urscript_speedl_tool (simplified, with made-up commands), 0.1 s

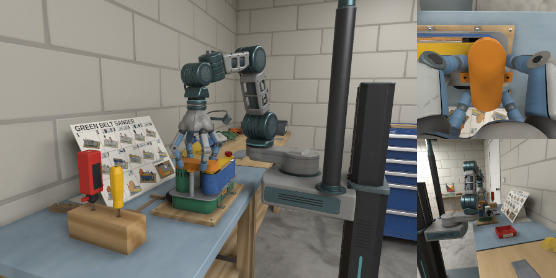R -35 208 815, 0 100 -1, -91 0 -41, 81, tips 0 -50 157, 51 0 157, 0 50 158, -51 0 157. Base. Camera 370, 0 17 99, 100 -1 0

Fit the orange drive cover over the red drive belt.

speedl(in_tool([0.000, 0.000, 0.000, 0.00, 0.00, 0.00]), a=5)
rq_move(115)
set_thumb([0.000, -0.015, 0.002])
set_index([0.016, 0.000, 0.002])
set_middle([0.000, 0.016, 0.002])
set_ring([-0.015, 0.000, 0.002])
set_base([0.000, 0.000, 0.00])
